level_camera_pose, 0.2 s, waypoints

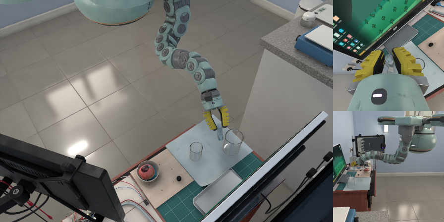R 158 739 530, 25 56 -79, -96 21 -15, 16. Camera 1711, -3 77 63, 100 4 0
R539685383525556421404521485016

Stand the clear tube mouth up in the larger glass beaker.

R549685386531556423406507467012
